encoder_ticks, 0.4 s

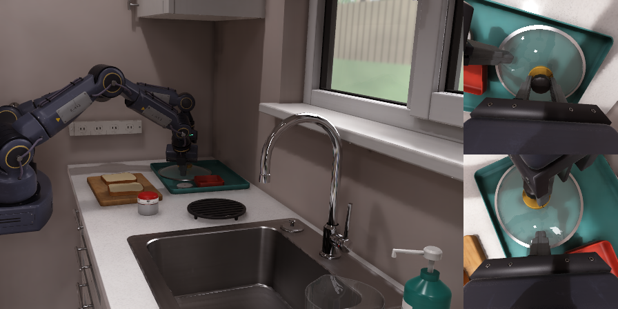R joints -24 65 -19 62 32 44 -73, 645 44 31, 20 47 -86, 92 -39 0, 0. L joints -9 70 1 33 -21 81 19, 676 123 58, 0 0 -100, -10 100 0, 36. Torso joints 568. Base. Camera 99 -1709 521, 38 90 -22, 92 -38 3
1778,2789,1830,2756,2410,2553,1216,0,1947,2847,2060,2424,1810,2966,2264,36,568,0,0,2048

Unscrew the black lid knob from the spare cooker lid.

1779,2793,1831,2754,2410,2553,1216,0,1924,2845,1976,2431,1889,2954,2838,0,567,0,0,2048
